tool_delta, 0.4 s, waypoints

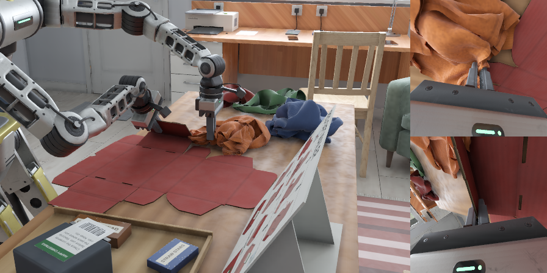R -139 489 1362, 27 77 58, -32 64 -70, 2. L 21 497 1324, 0 100 0, -25 0 -97, 7. Base. Camera 534, 0 35 93, 100 -1 0

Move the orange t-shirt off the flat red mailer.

R500500500500500500498 L508505501500502503499 B500500500
